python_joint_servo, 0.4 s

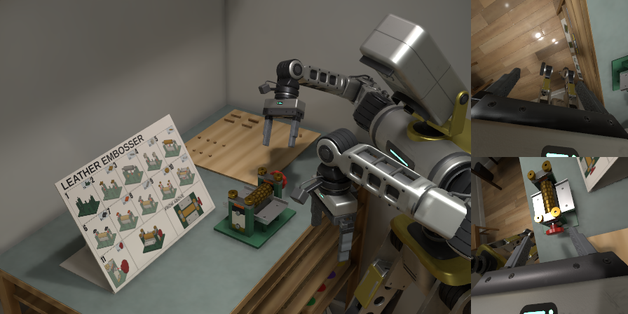R joints 121 122 -99 131 116 -86 -17, 264 -355 186, 35 51 -78, 57 -78 -26, 76. L joints 123 45 -97 111 -62 97 -113, 369 165 263, 0 0 -100, 0 -100 0, 110. Torso joints 414. Base. Camera 862 1045 1045, -27 -81 -51, -95 32 -1
right.servo_j([2.120, 2.137, -1.721, 2.278, 2.026, -1.508, -0.290])
right.gripper.move(0.076)
left.servo_j([2.144, 0.788, -1.688, 1.945, -1.090, 1.694, -1.976])
left.gripper.move(0.110)
torso.move(0.414)
base.move(0.000, 0.000, 0.000)

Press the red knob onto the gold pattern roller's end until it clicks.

finish()
